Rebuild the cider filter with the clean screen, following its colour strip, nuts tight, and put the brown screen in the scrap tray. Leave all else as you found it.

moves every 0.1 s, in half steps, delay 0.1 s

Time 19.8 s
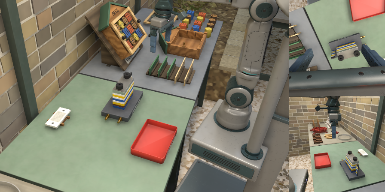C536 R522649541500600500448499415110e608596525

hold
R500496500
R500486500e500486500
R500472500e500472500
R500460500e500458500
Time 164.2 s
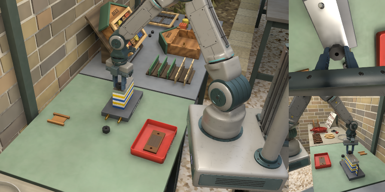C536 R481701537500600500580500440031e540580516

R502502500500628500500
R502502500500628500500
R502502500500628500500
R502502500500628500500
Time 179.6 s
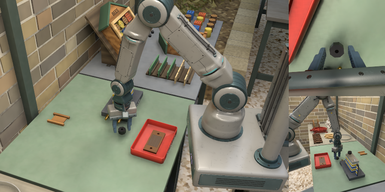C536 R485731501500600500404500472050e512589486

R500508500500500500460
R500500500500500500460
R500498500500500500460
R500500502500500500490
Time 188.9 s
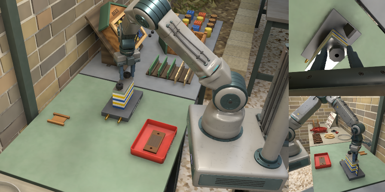C536 R487701559500600500583500555044e510591490

R502496500498380500500
R500498500500374500500
R498498500500372502500
R500498500498372502500
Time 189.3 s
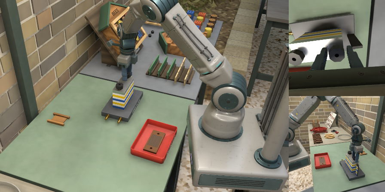C536 R488701559500600500513500599044e517587496

R500498500498374500500
R500500500500374500500
R500500498500374502500
R500500500498374502500
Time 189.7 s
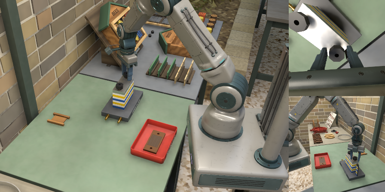C536 R488701559500600500432500574044e523584502

R500498500498374500500
R500500500500374500500
R500498500500374500500
R502498500500374500500
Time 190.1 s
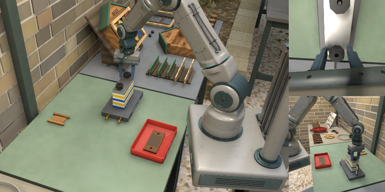C536 R488701559500600500400500495044e529582508

R500500500500374500500
R500500500500372500500e534498535
R500500500498372500500
R502498502498374500500
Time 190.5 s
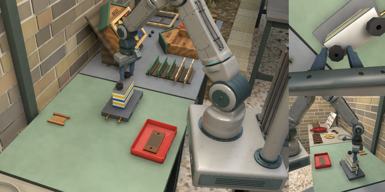C536 R488700559500600500440500420044e535582515

R500500500500374500500
R500500498500374502500
R500500498500374500500
R502500500500374500500
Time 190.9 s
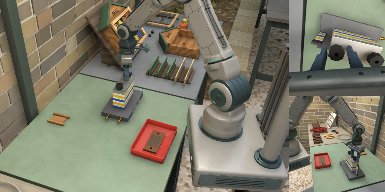C536 R488700559500600500512500401044e539582519

R500500500500374500500
R500500500500374500500
R500498502500374500500
R500498500500374500500
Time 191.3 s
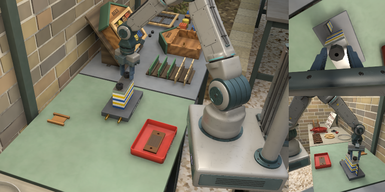C536 R488700559500600500590500455044e546584527

R500500500500374500500
R500500500500374500500
R500500500500374500500
R500498500500374500500e535522539
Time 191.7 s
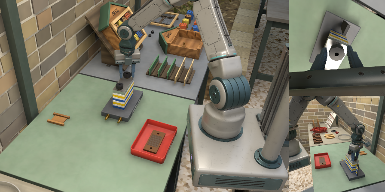C536 R488700559500600500595500530044e551586532

R502498500500374500500
R502500500498382500500e536530543
R500500500498422500500
R498500500500468500500
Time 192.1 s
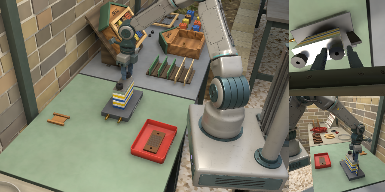C536 R488700559500600500542500591044e558591539

hold
R500500498500500500500
hold
hold
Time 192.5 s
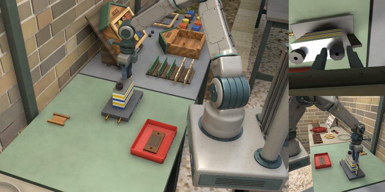C536 R488700559500600500536500593044e559592541

R500500500500506500460
R500500500500520500460
R500500500500558500461
R500502500500598500500
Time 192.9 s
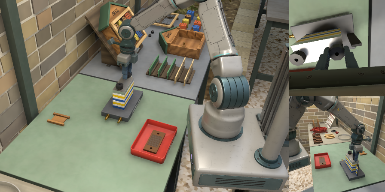C536 R488700559500600500545500590031e558592541

R500502500500620500500
R500502500500626500500e473480469
R500502500500628500500
R500502500500628500500
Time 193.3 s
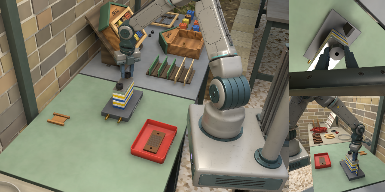C536 R488700559500600500596500529031e553587535

R500502500500626500500
R500502500500626500500
R502502500500626500500
R502502500500626500500
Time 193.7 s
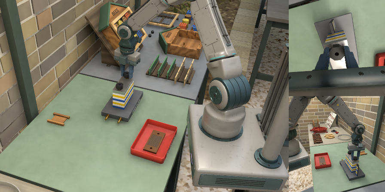C536 R488700559500600500583500445031e547584528

R502502500500626500500
R502502500500628500500
R502504500500628500500
R502504500500626500500
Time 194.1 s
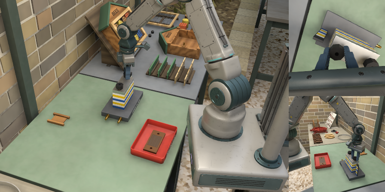C536 R488700559500600500499500400031e540582520

R502504500498626500500
R502504500498626500500e476500476
R502504498500626500500
R502504498500626500500
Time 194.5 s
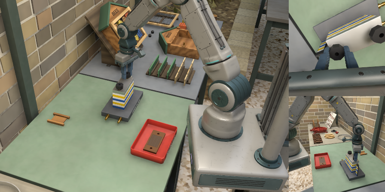C536 R488700559500600500430500428031e536581515

R502504498498628500500
R502504498500628500500
R502504498500626500500
R502504498500626500500
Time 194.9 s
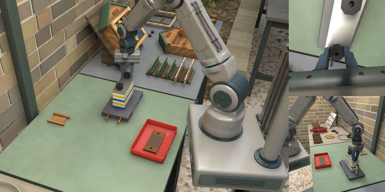C536 R488700559500600500402500519031e528582508

R500506498500626500500
R500506500500626500500e473510477
R500506500500626500500
R500506500500626498500
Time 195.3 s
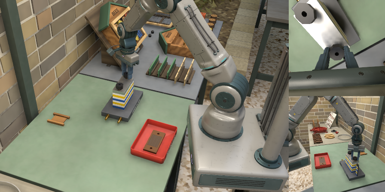C536 R488700559500600500451500587031e523584502

R500506500500628498500
R500506500500628498500
R500506500500626498500
R500506500500626498500
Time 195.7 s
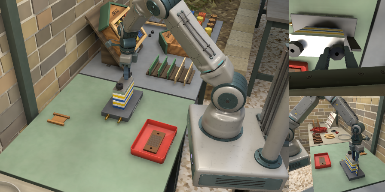C536 R488700559500600500536500593031e516587496

R500506500500626498500
R500508500500618498500
R500506500500578498500
R500506500500534498500
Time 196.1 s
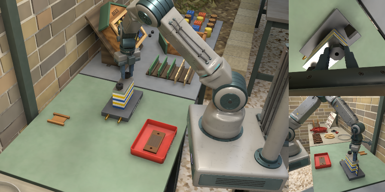C536 R488700559499600501590500543031e510591490

hold
hold
R500506500498492498513
R500506500498480498500
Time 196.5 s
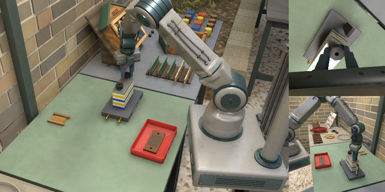C536 R488700559499600501592500540031e510591490

R500506500500440498500
R502502500500400500500
R502500498500378502500
R502498502498374502500
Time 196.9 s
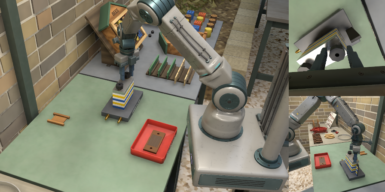C536 R488701559500600500563500578044e512590492

R500498500500372500500
R500498500500372500500
R500500498500374500500
R500500500498374500500
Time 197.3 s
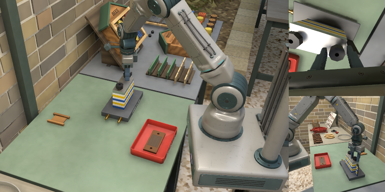C536 R488700559500600500480500598044e519586498

R500500500498374500500
R500500500500374502500
R500500500500374502500
R500500500500374500500
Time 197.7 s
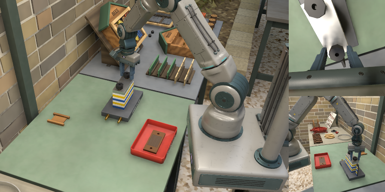C536 R488701559500600500412500548044e525583505

R500498500500374500500
R500498500498374500500
R502498500498372500500
R500500500500372500500
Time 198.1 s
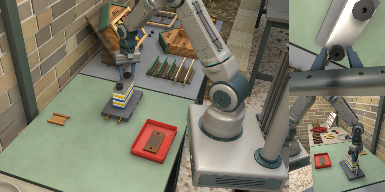C536 R488700559500600500412500453044e532582512

R500500500500374500500
R500500498500374500500
R500500500500374500500
R500500500500374500500
